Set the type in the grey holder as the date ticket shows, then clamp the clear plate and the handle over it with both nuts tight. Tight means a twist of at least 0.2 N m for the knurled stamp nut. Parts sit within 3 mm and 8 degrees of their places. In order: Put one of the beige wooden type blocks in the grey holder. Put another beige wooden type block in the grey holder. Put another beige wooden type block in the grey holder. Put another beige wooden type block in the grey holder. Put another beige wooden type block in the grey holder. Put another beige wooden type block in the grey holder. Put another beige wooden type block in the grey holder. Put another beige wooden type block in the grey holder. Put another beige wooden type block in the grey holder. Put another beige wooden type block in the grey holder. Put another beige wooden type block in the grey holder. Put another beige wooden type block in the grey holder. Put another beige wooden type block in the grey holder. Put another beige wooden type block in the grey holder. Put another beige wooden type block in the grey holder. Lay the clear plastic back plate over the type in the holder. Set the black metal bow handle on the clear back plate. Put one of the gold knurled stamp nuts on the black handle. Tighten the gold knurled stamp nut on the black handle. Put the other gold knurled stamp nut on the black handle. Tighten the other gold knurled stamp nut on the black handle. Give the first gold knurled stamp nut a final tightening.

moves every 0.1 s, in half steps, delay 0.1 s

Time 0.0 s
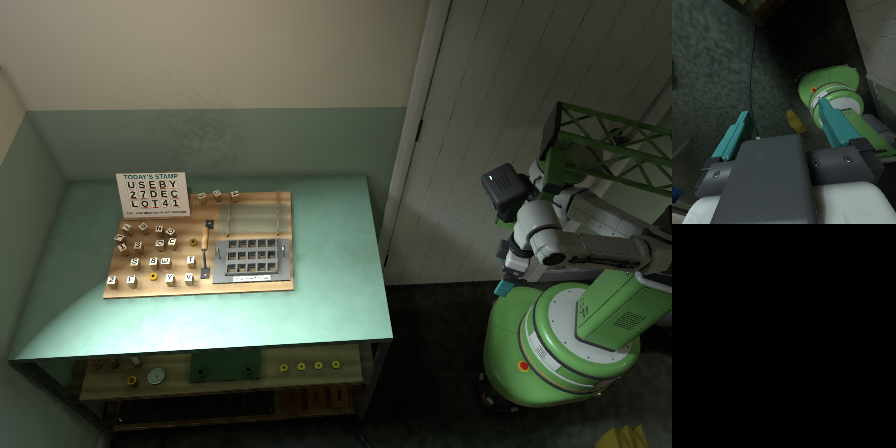C553 R621759407500600500534500594094e702720404

hold
R500496500
R500488500e500488500
R500478500e500476500
R500468500e500466500
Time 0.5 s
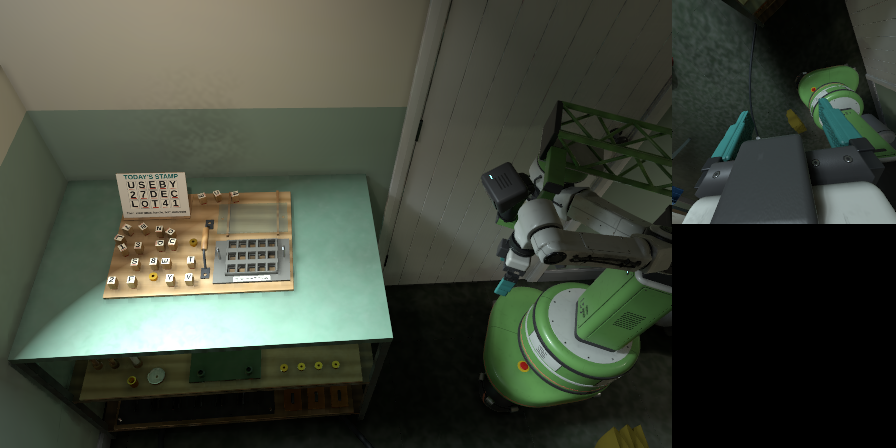C553 R621756407500600500534500594094e702717404

R502458501e500462500
R502448501e499456502
R500450500e499456502
R500456500e500458500
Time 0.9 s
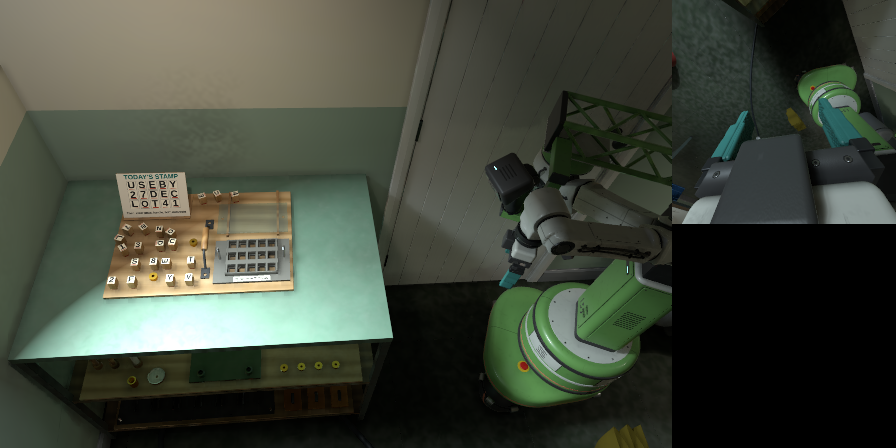C553 R621746407500600500534500594094e702708404

R500456500e500458500
R500460500e500460500
R500462500e500462500
R500460500e500462500
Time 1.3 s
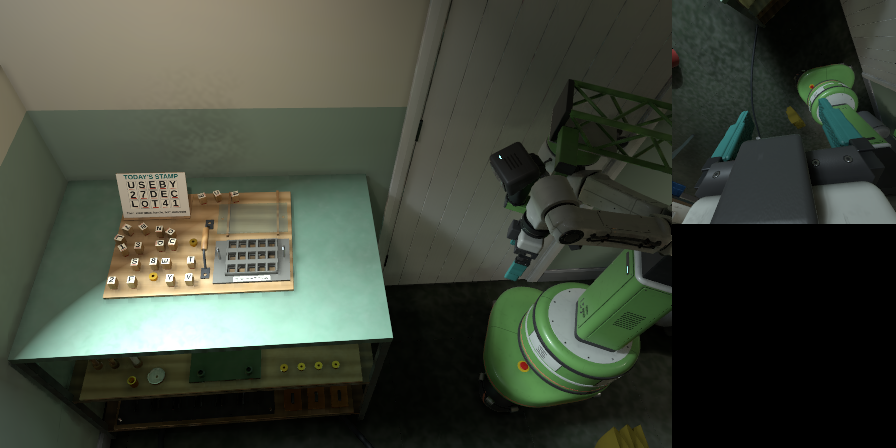C553 R621738407500600500534500594094e702700404

R500460500e500462500
R500462500e500462500
R500464500e500462500
R500464500e500462500
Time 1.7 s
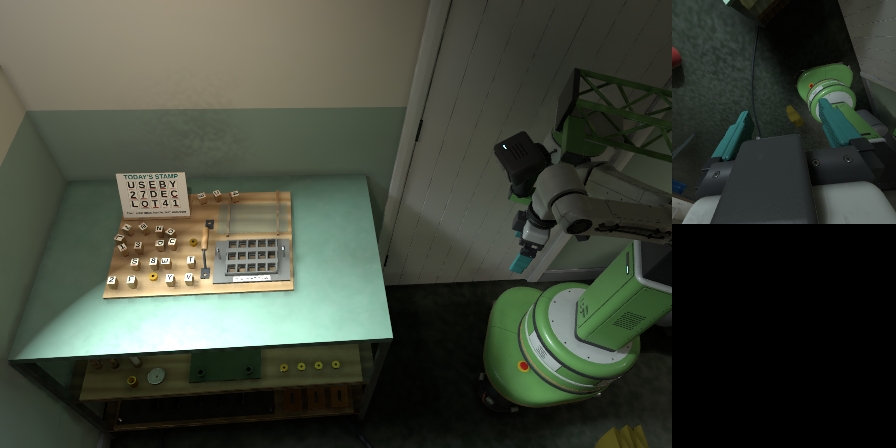C553 R621729407500600500534500594094e701691404

R500464500e501462498
R500458500e500458500
R501458503e500458500
R501458503e500458500
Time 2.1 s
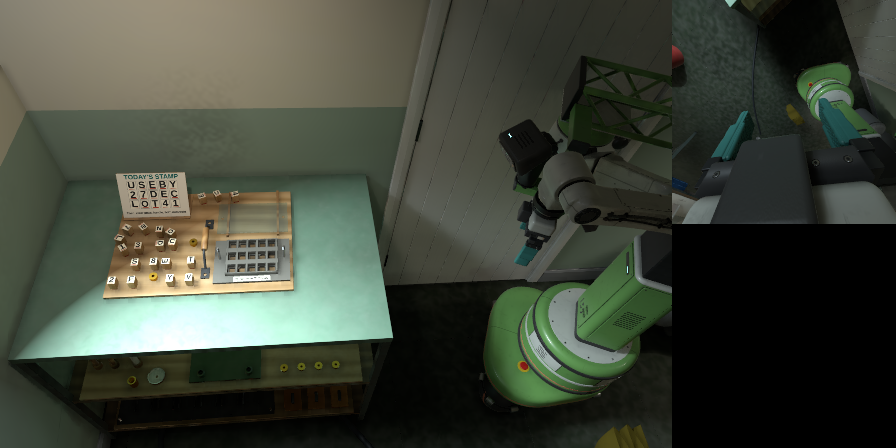C553 R621721407500600500534500594094e702683404

R500456500e500458500
R500458500e500460500
R500462500e500462500
R500464500e501462498
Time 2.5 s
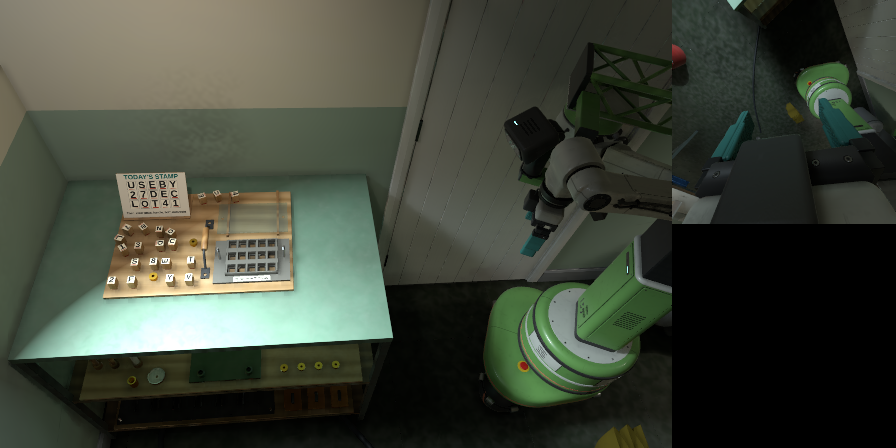C553 R621712407500600500534500594094e701674404

R500470500e501462498
R500480500e501474498
hold
hold
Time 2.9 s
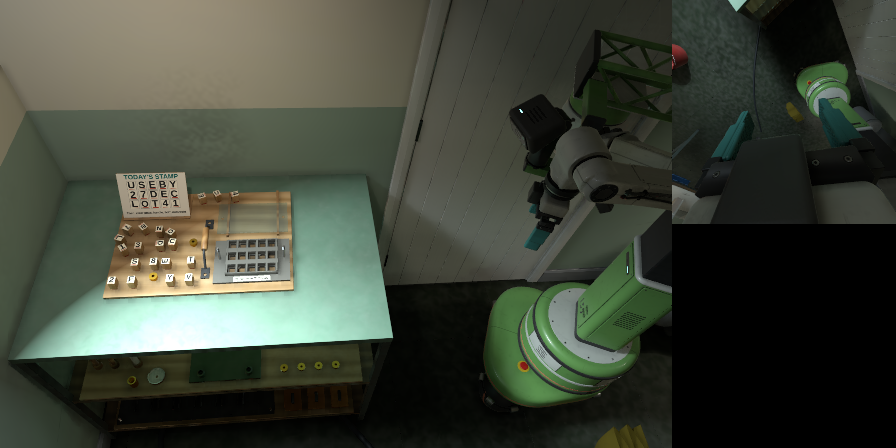C553 R621708407500600500534500594094e702669404

hold
hold
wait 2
B500501499
B499502498
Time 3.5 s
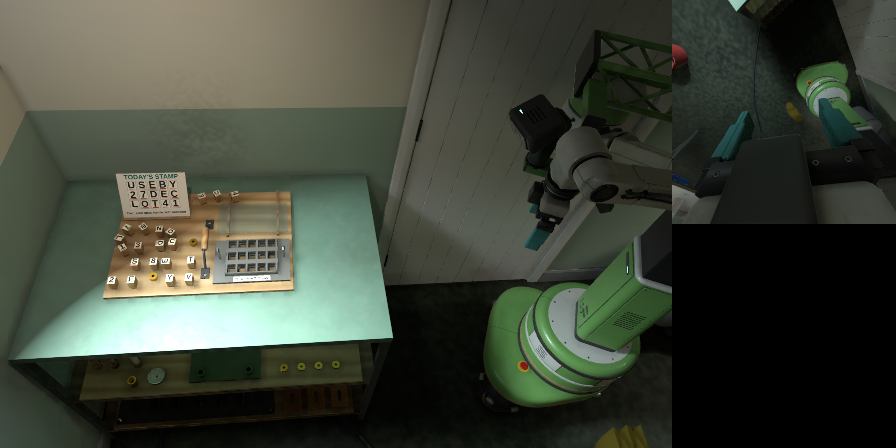C553 R621708407500600500534500594094e702669404

B497503496
B496504495
B496505493
B495507491
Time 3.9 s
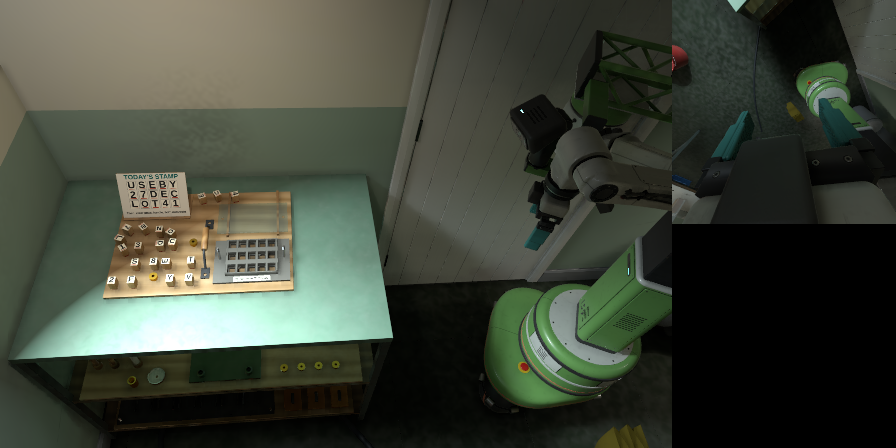C553 R621708406500600500536500593094e702669402

B494508490
B493509489
B493511487
B492512485
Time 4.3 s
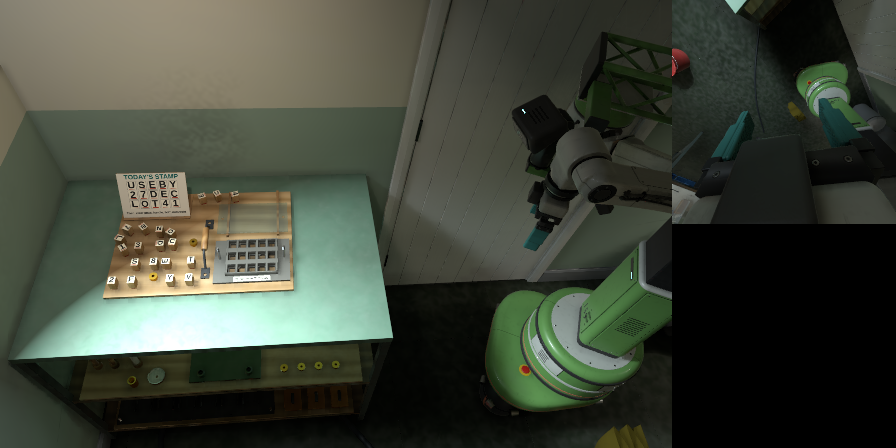C553 R621708406500600500539500592094e701669399

B490513484
B489514483
B489515481
B488517479
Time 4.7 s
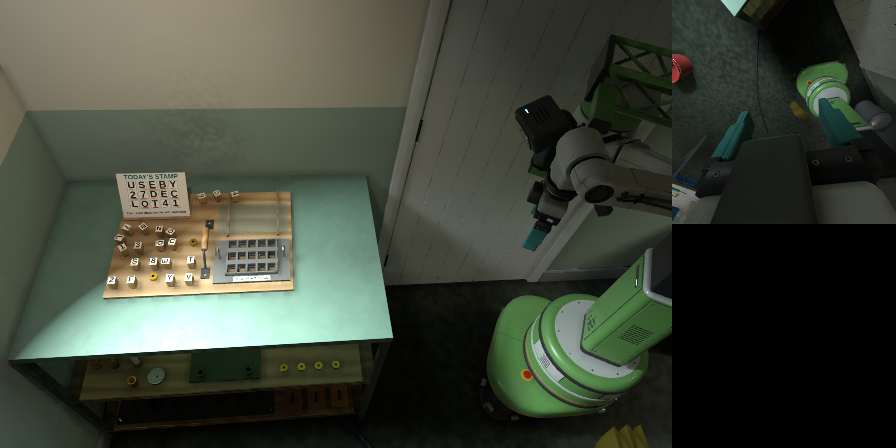C553 R621708406500600500543500590094e700669394

B487518478
B486519477
B486520475
B485521474
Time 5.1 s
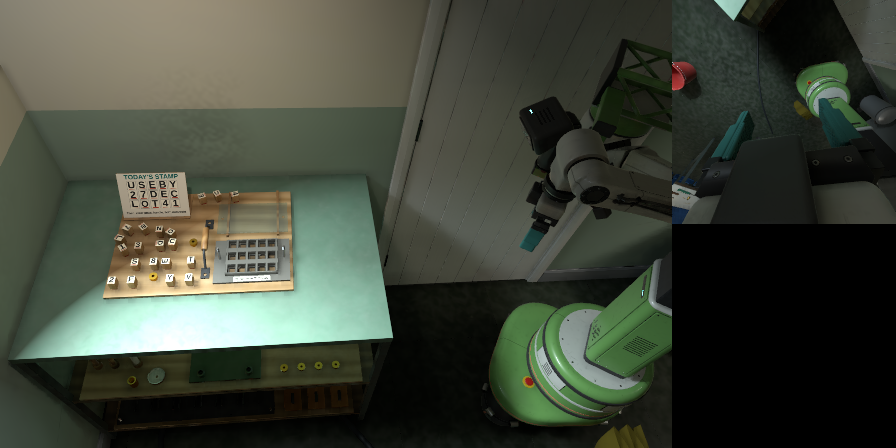C553 R620708405500600500550500587094e699669388

B484522473
B483524471
B483525470
B482525469
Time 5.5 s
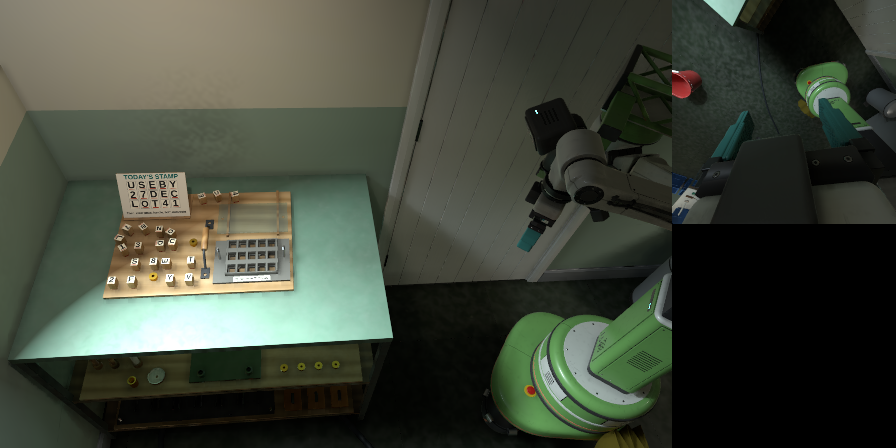C553 R619708404500600500557500582094e696669380

B481526468
B481527467
B480529465
B480530464
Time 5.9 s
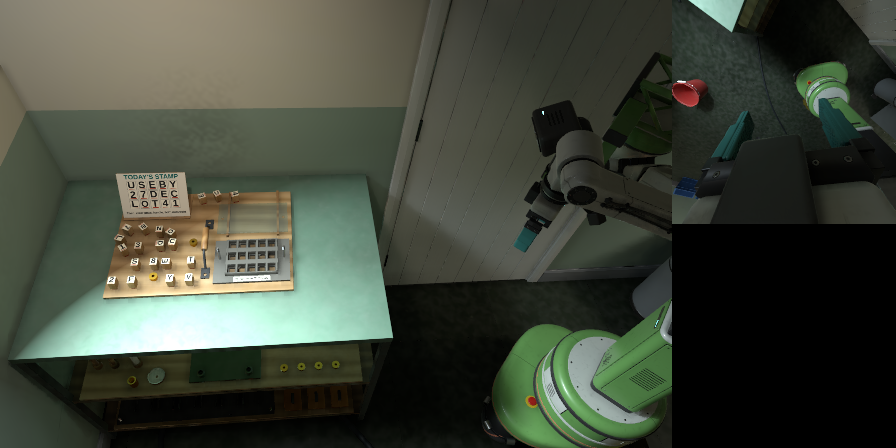C553 R618708404500600500565500576094e692669372

B479530464
B478530463
B478531461
B478533460
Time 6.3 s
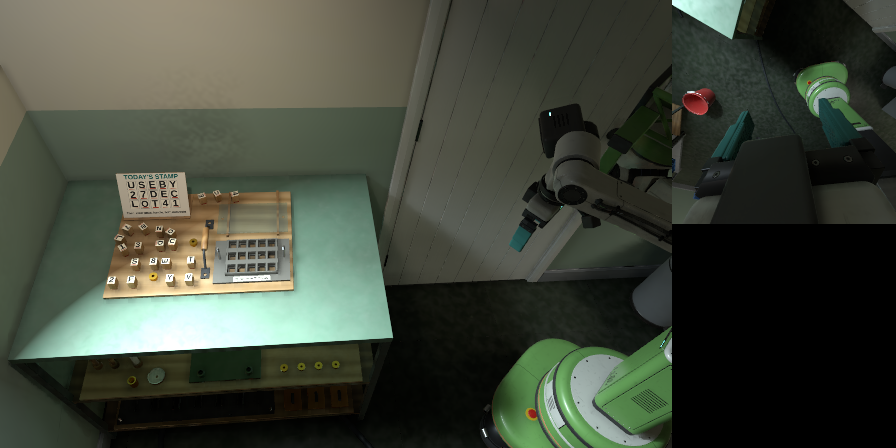C553 R617708403500600500573500568094e687669363

B477534460
B476534459
B476534458
B476535457
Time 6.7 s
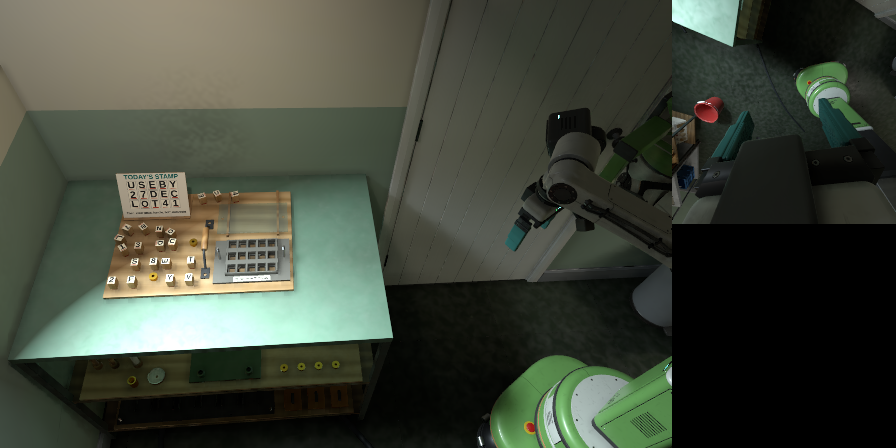C553 R616708402500600500581500558094e680669354

B475536457
B475536456
B475536455
B474537455
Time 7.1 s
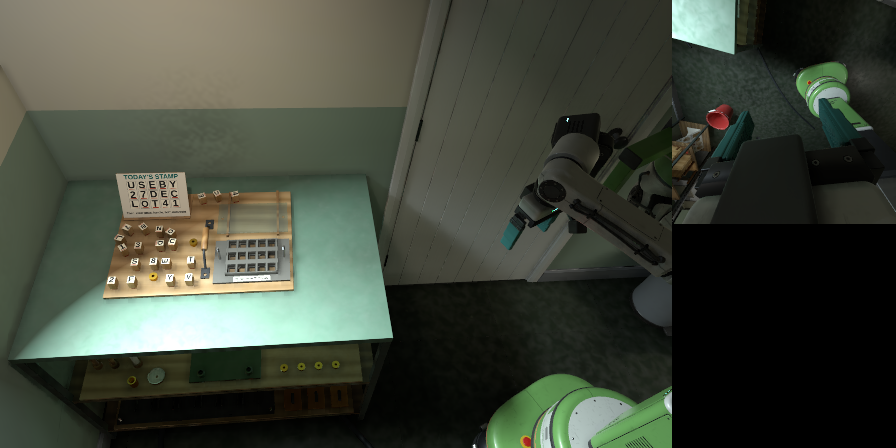C553 R614708402500600500588500547094e671669345

B474538455
B474538454
B474538453
B473539453
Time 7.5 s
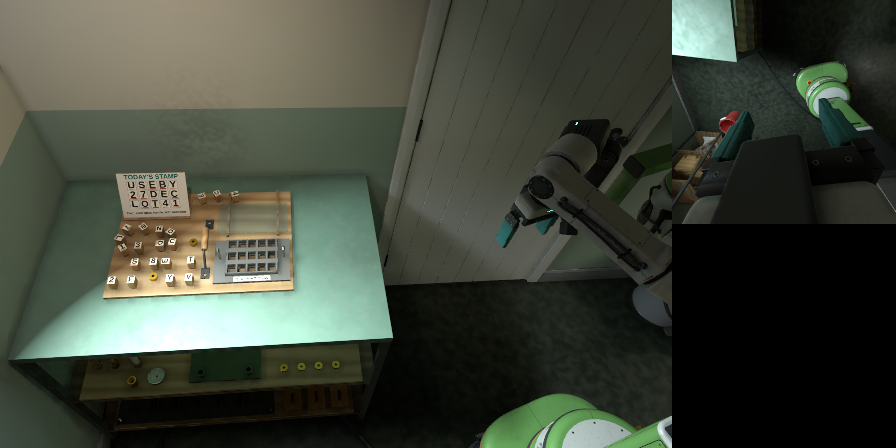C553 R613708402500600500594500534094e661669337

B473539453
B473539453
B473539453
B473539452
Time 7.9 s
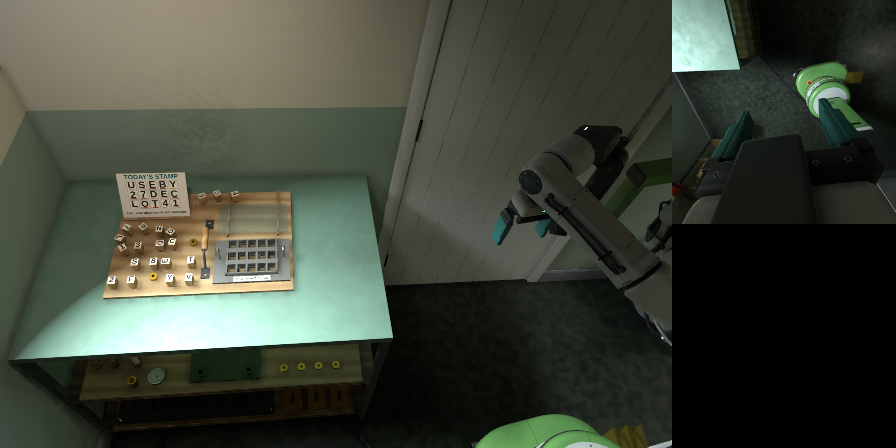C553 R611708402500600500598500520094e649669331

B473539452
B473539453
B473540453
B473540452
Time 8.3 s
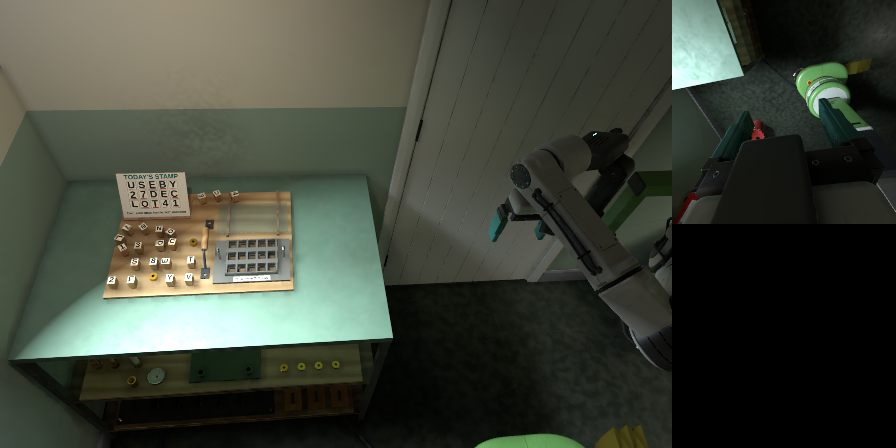C553 R609708402500600500600500505094e636669326

B473539452
B474539453
B474539453
B473538453
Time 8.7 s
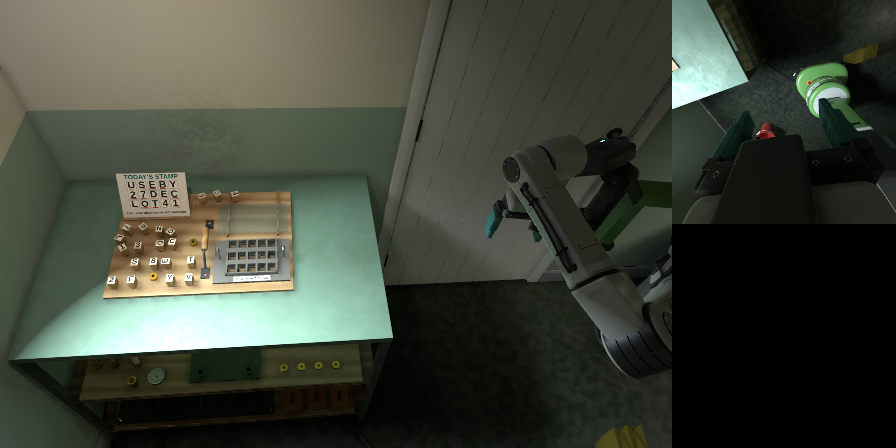C553 R607708402500600500600500490094e623669324

B473538454
B474538454
B475538455
B475537455
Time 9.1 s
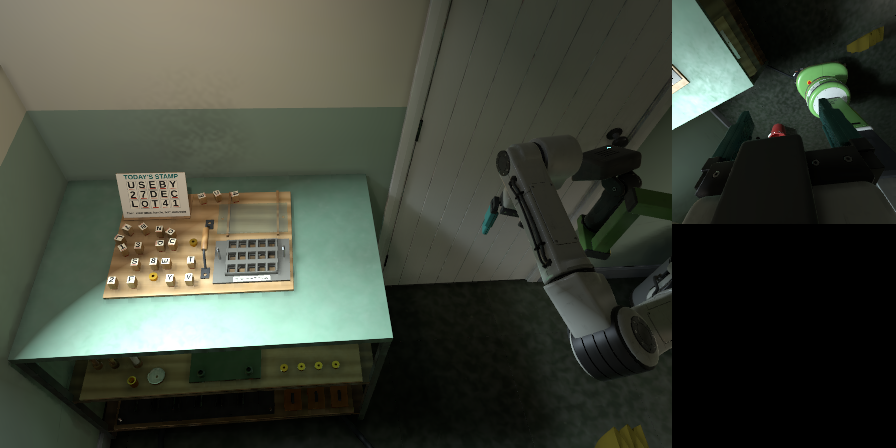C553 R606708403500600500597500476094e610669323

B474536455
B475536456
B476536457
B476535458
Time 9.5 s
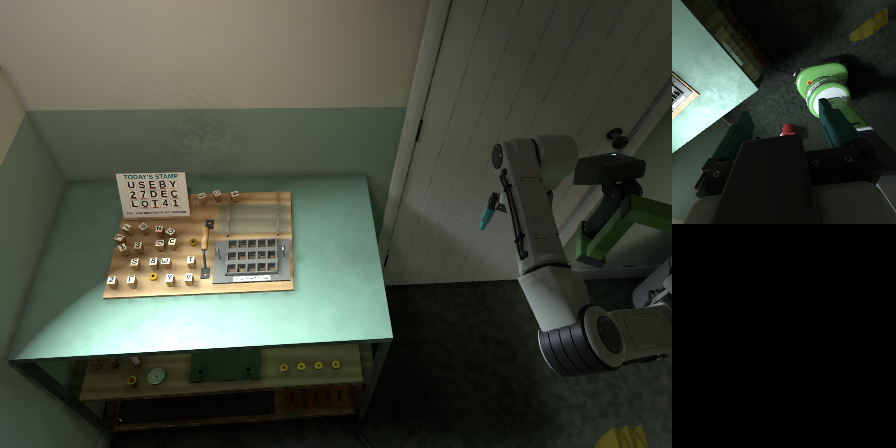C553 R605708404500600500593500463094e598669324

B476534458
B476534459
B477533460
B478532461
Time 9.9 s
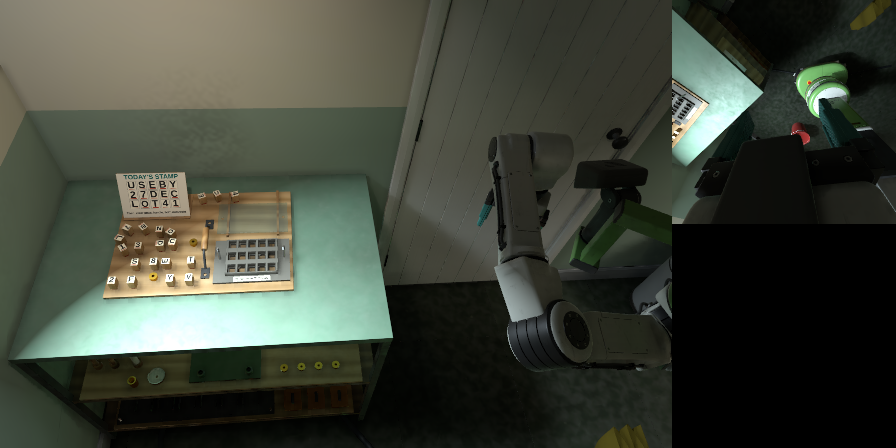C553 R603708405500600500587500451094e587669326

B478531462
B478531462
B479530463
B480529465
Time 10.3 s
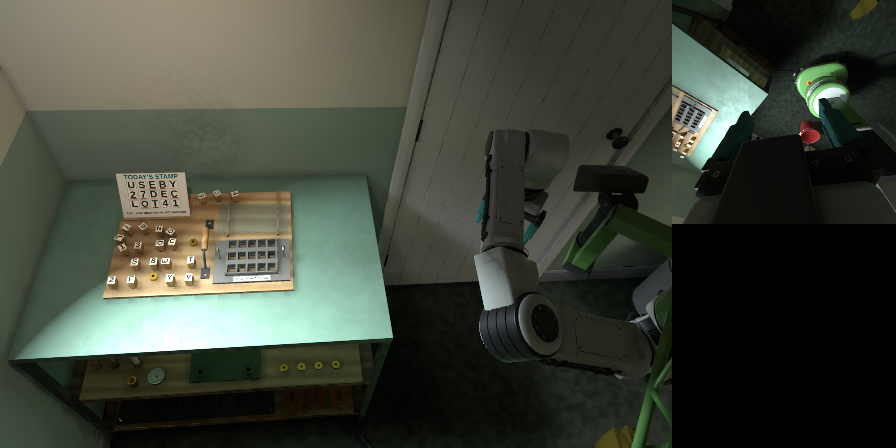C553 R603708406500600500582500442094e579669329

B480528466
B481527467
B482526468
B482525469
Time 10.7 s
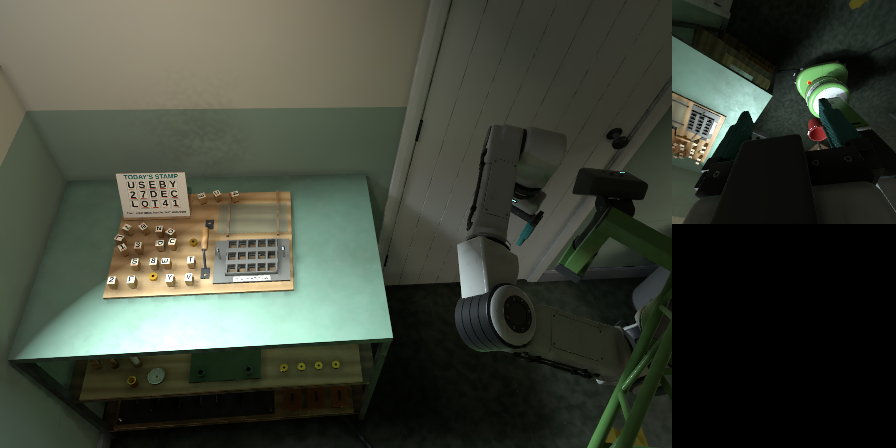C553 R602708407500600500574500433094e568669334

B482525470
B483524472
B485522473
B485520474
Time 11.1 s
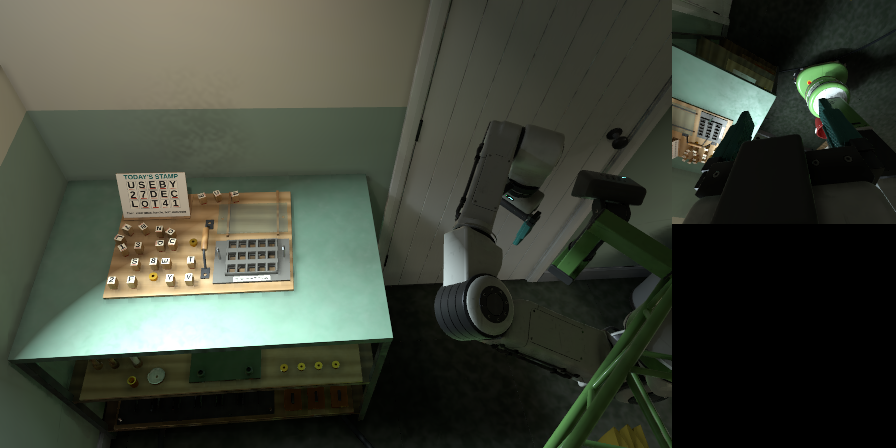C553 R601708408500600500568500427094e561669338

B486520476
B487519477
B487517478
B488516480
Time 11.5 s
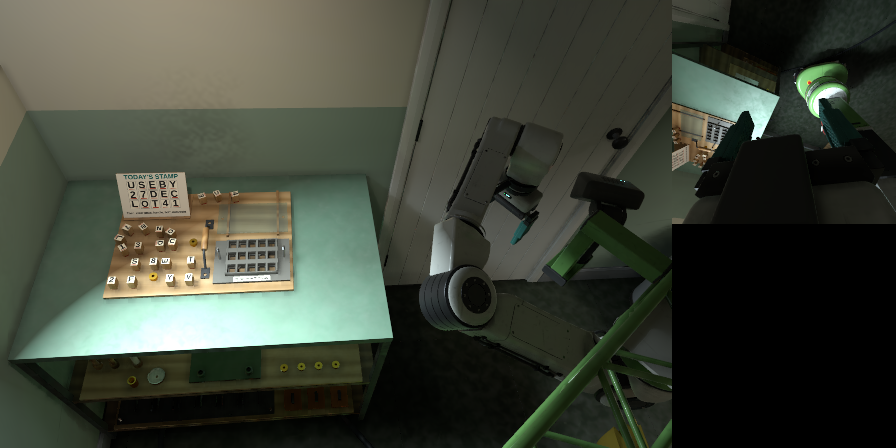C553 R601708409500600500562500422094e556669342

B489516481
B490515483
B491513484
B491511485
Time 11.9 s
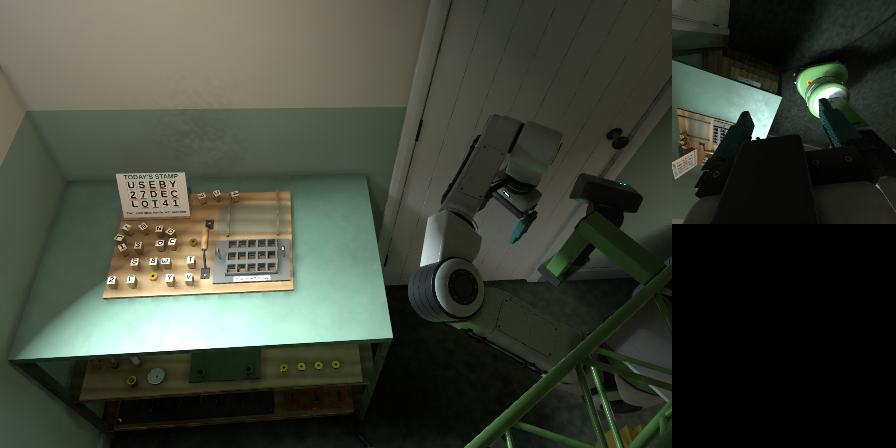C553 R601708409500600500558500418094e552669345

B492510487
B493509489
B494508491
B496507492
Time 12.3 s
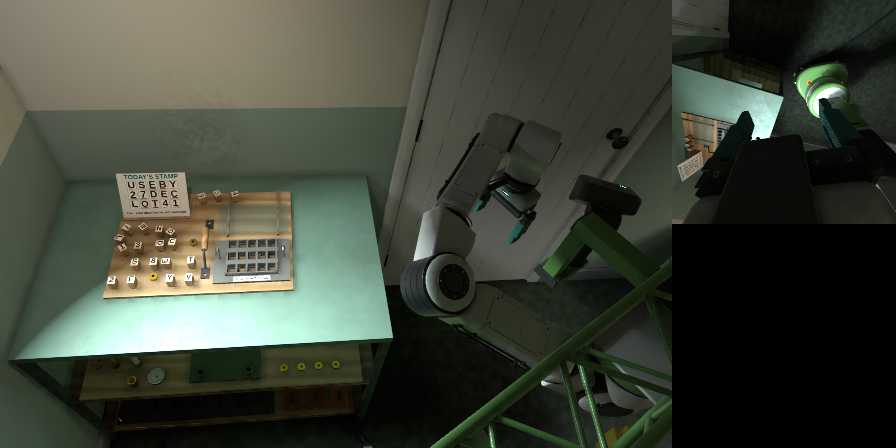C553 R601708410500600500555500416094e550669347

B496505493
B497504495
B498503497
B499501498
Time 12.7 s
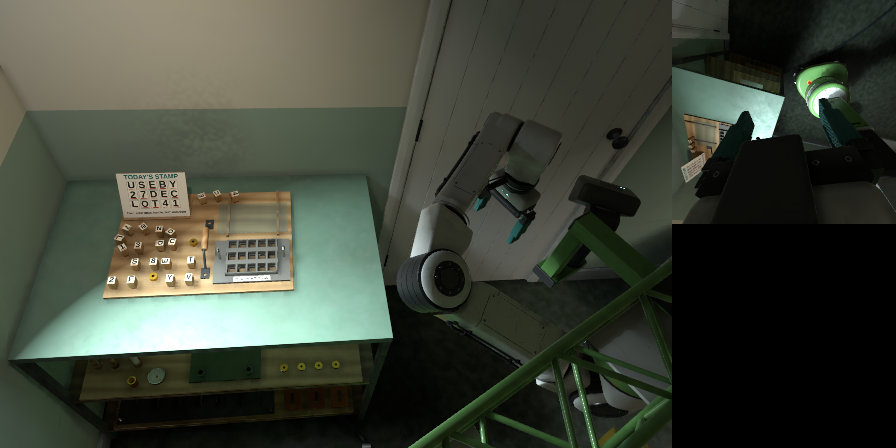C553 R600708410500600500553500415094e549669348

B499501499
B498502502
B497504504
B495507506
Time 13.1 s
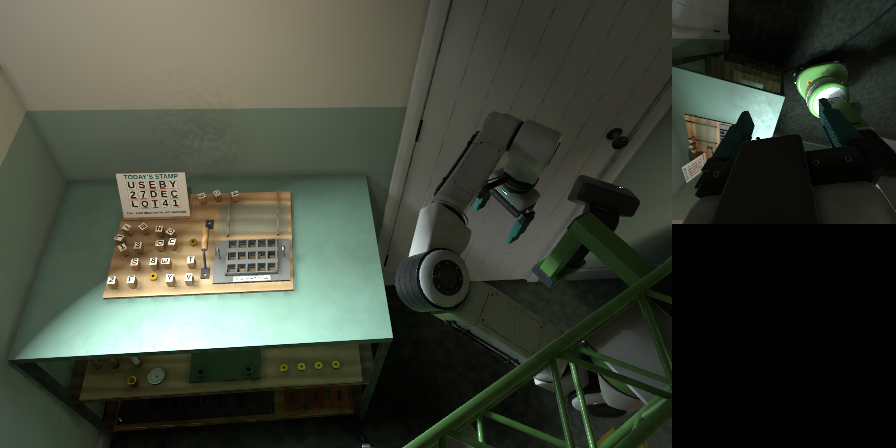C553 R599708410500600500553500415094e547669349

B493510508
B491512510
B490514512
B488516514
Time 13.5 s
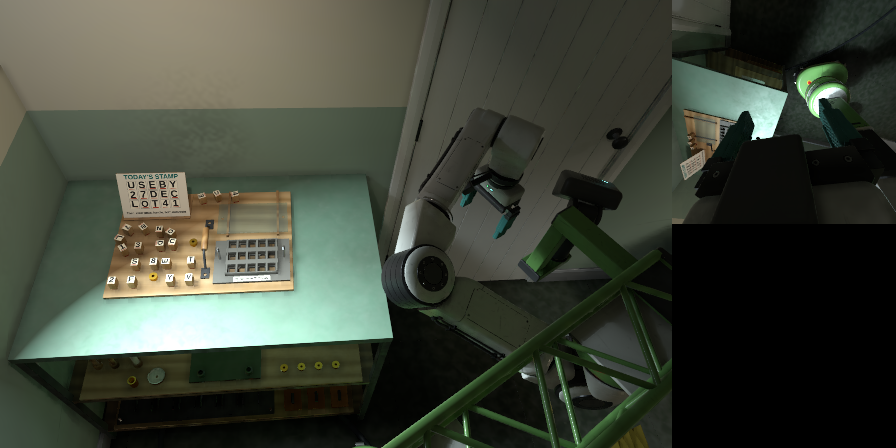C553 R590708413500600500555500417094e539669351

B485519516
B484521518
B483523520
B481525521
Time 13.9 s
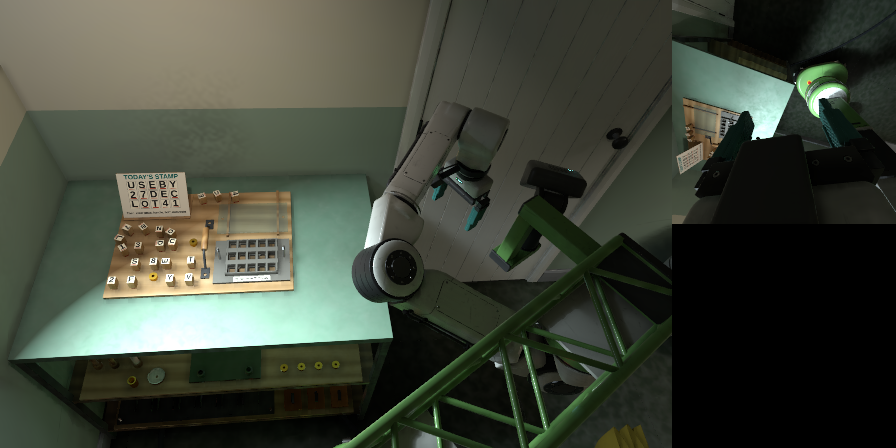C553 R573708419500600500560500420094e524669353

B479526523
B478528524
B477530525
B476531527
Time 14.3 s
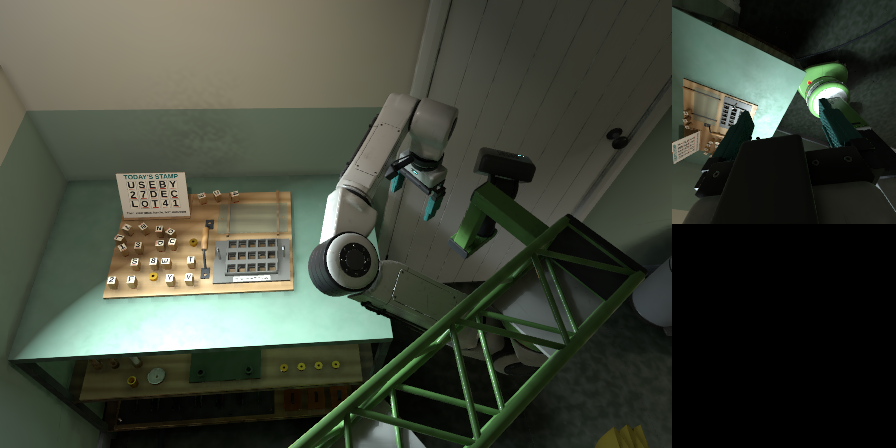C553 R549708424500600500565500424094e504669356

B475532528
B474533529
B474534529
B473535530
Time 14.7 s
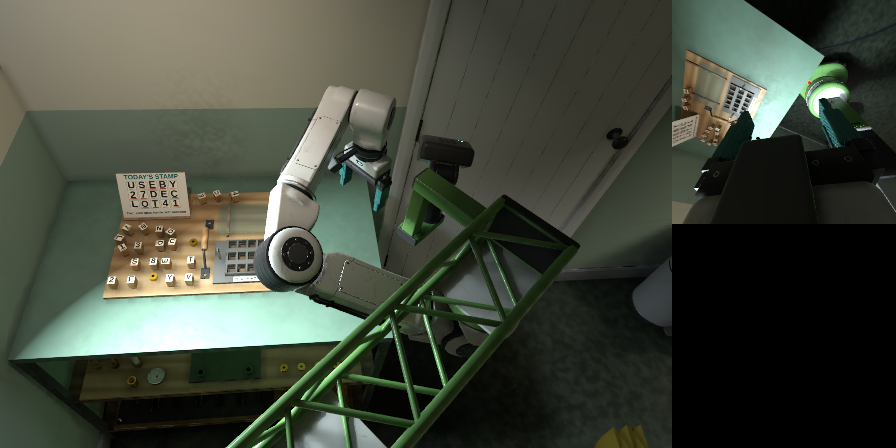C553 R519708429500600500572500430094e480669356

B472536531
B472536531
B472536531
B472536531
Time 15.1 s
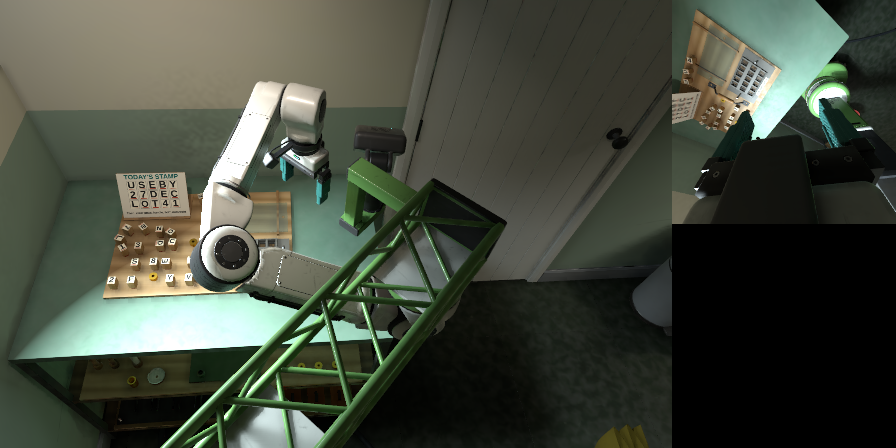C553 R486708431500600500578500437094e454669355

B472536531
B472536531
B472536530
B473535530
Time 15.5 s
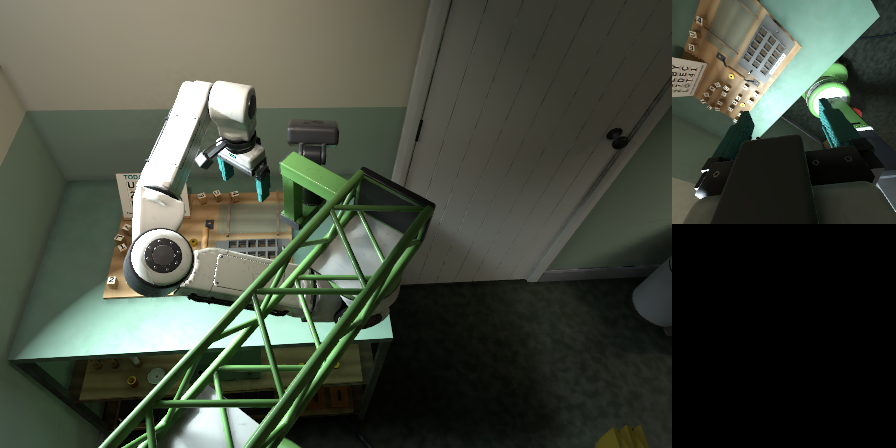C553 R452708429500600500584500445094e428669351

B474534530
B474533528
B475532527
B477531527
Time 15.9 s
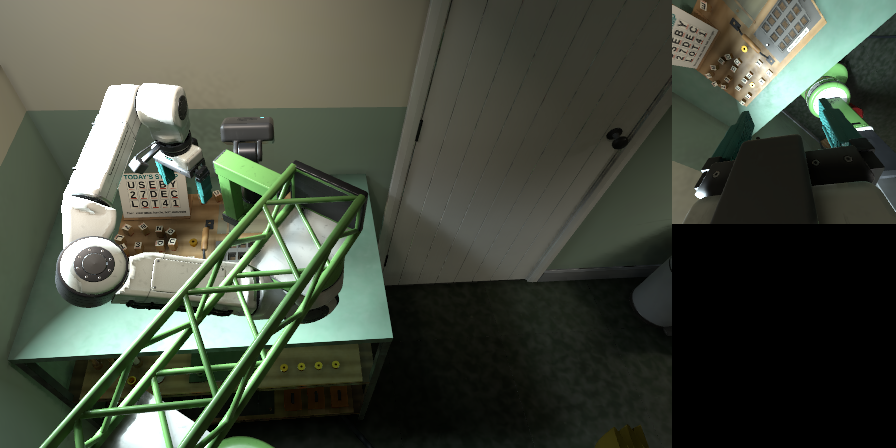C553 R425708426500600500588500452094e410669347

B478529525
B478527523
B480526522
B482525521
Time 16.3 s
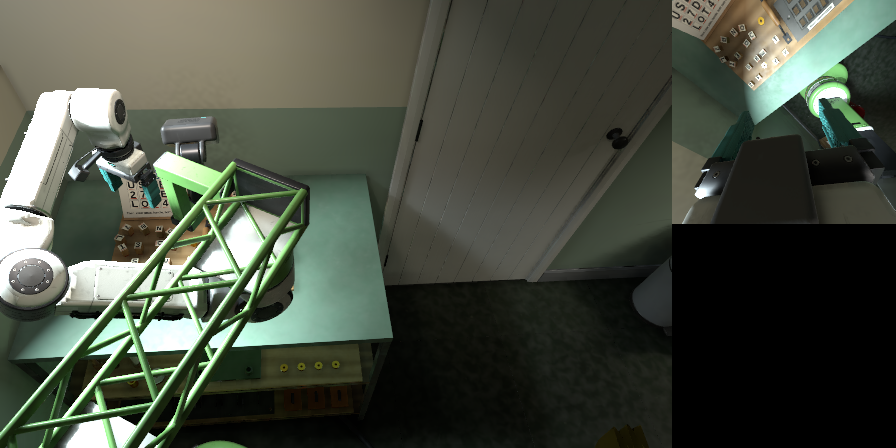C553 R396708420500600500592500460094e386669339

B483523519
B484520518
B486518516
B488516513
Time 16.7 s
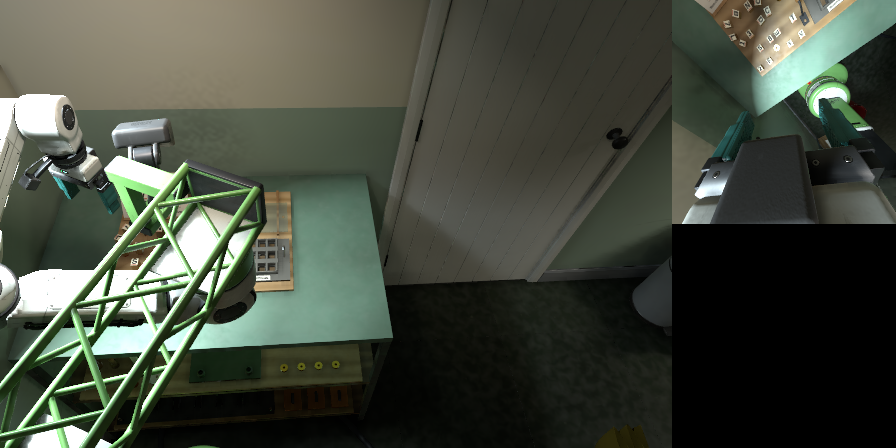C553 R376708414500600500594500465094e372669333

B490513512
B491511510
B493509507
B495507505
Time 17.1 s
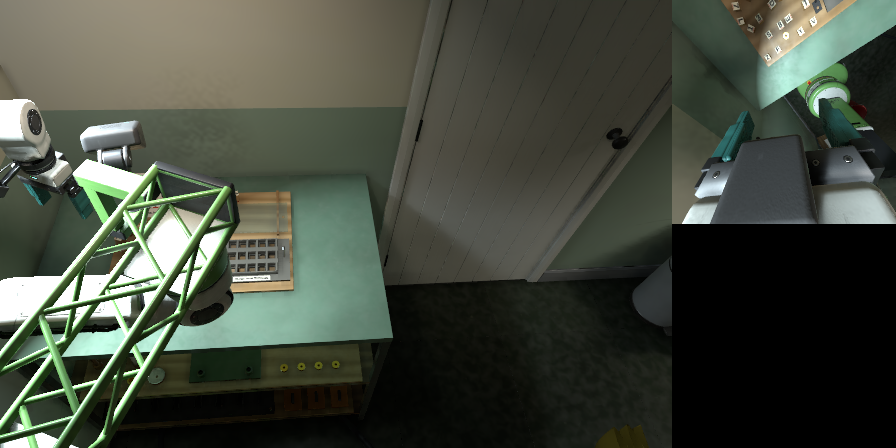C553 R365708410500600500595500468094e364669330

B497504503
hold
hold
hold
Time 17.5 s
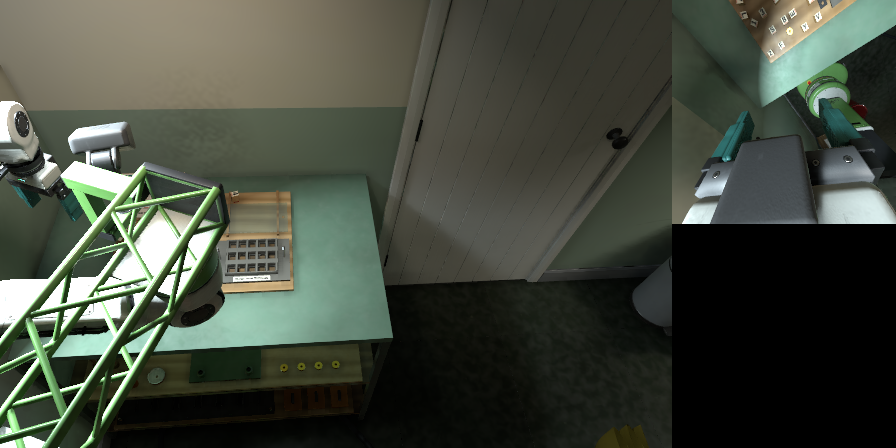C553 R363708409500600500595500469094e363669329

R502500501
R506508509
R513518521500498500500
R521532536500492500500
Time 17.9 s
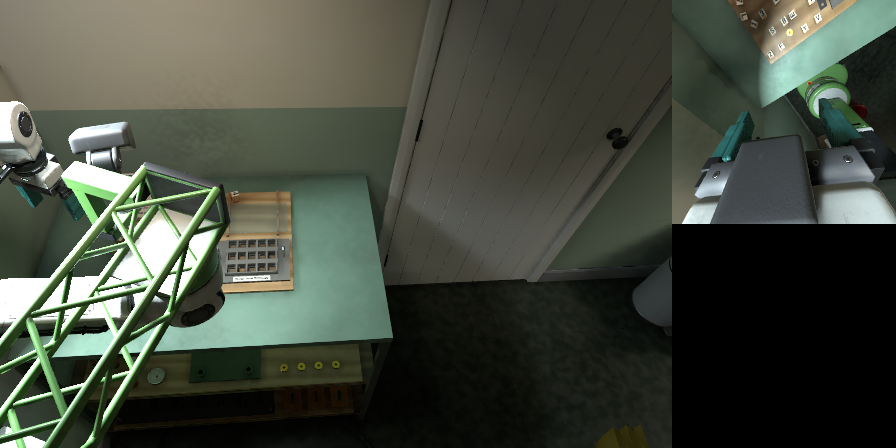C553 R364710412500600500595500470094e362669331

R531542550501484498460e485500543
R541556564501470498460e472520563
R548566576502456497460e466532579
R552572584502444497500
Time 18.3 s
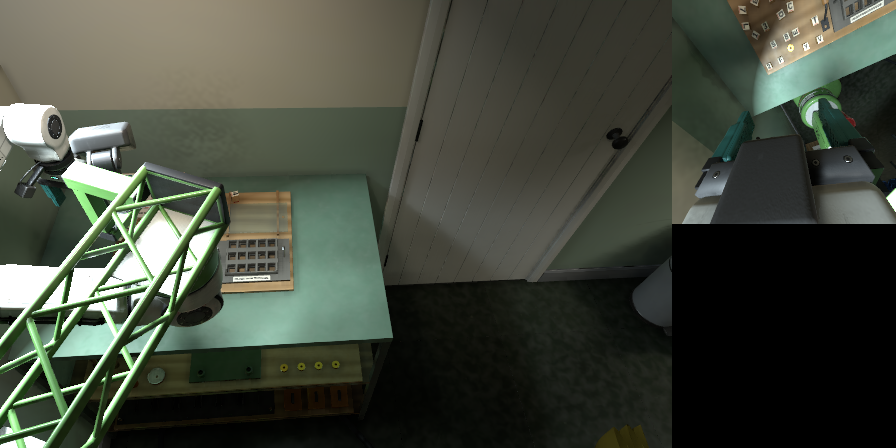C553 R372722425501600501600499491084e356673344

R552570584501436496460e475534591
R552570584502434494460e478540594
R552572584502432494467e487528590
R553572582502432494500e498518593
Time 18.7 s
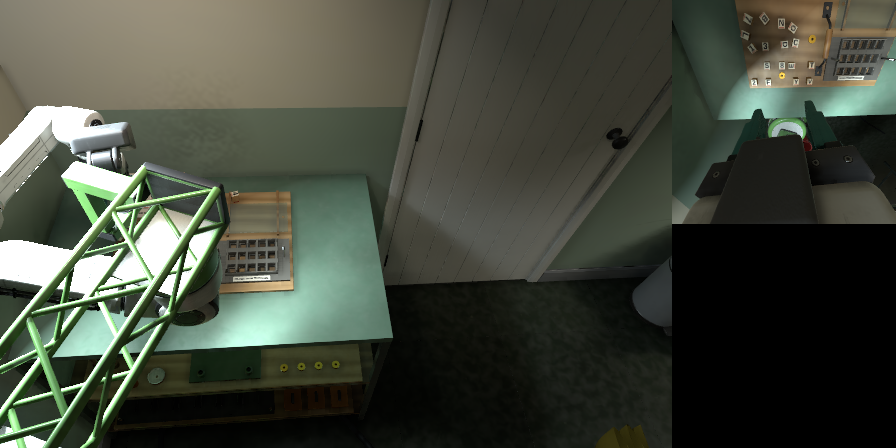C553 R383737443504600502592495538054e352679364

R552572584502434494500e502520593
R551570582500434493500e509524598
R548566576499438494500e510530589
R528540548499462497500e502544554
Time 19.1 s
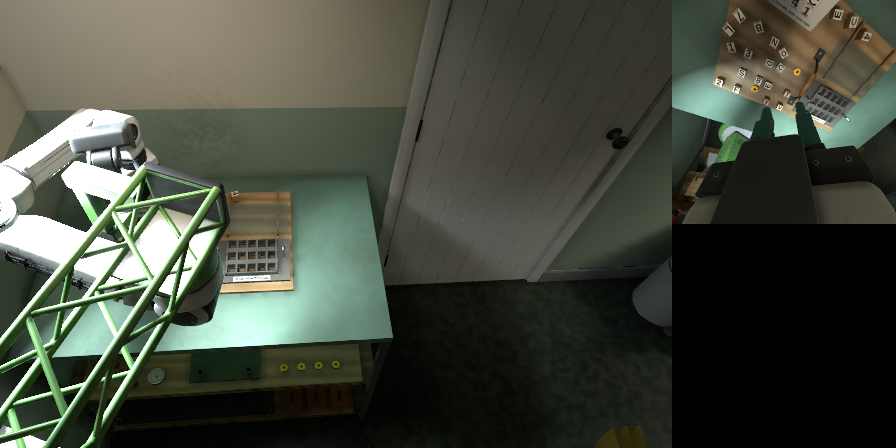C553 R394752460507600504564492576033e353684384

R509512518501486498500e492556516
Re488562499
Re492562502
Re493564503
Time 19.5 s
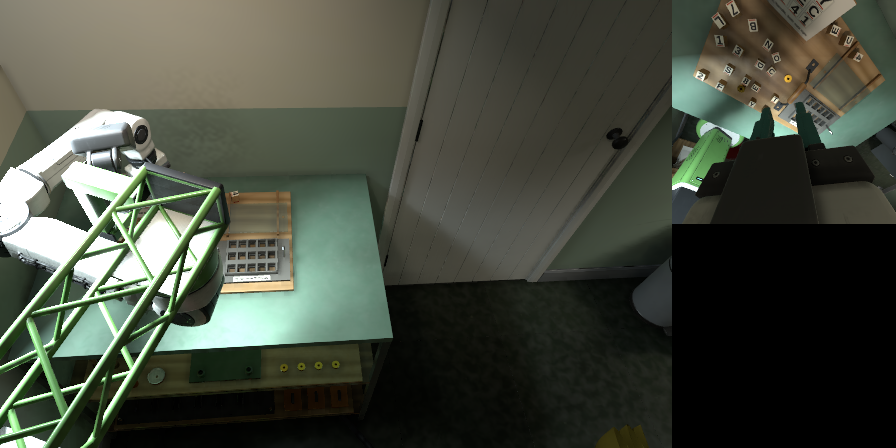C553 R396754462508600505559492580033e352696387

Re497564505
R506508509500492500500
R500500500500500500500e500500500
hold
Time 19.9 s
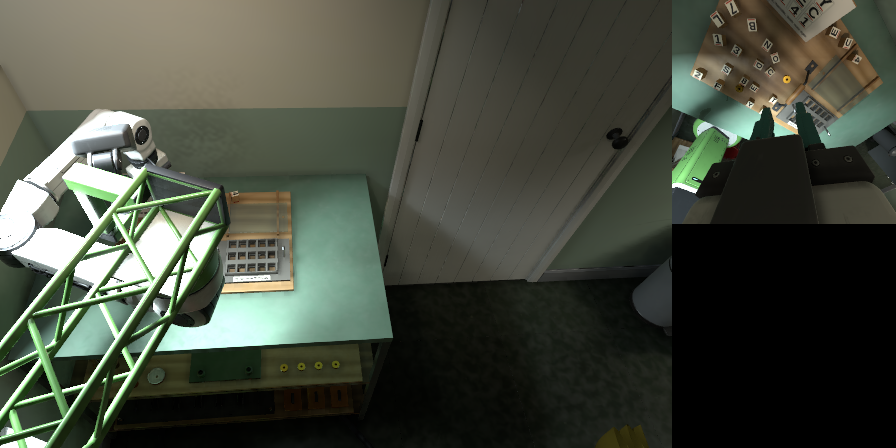C553 R396755463508600505557491582033e352705388

hold
hold
hold
R500500500
R503510502
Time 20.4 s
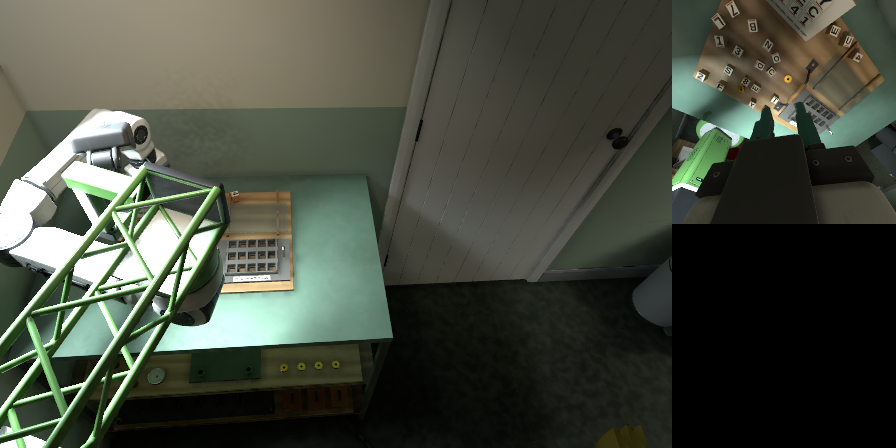C553 R395754462508600505559491580033e351703387

R506524506500496500500
R509544511500488500500
R512562518497480501500
R519578530494464501500
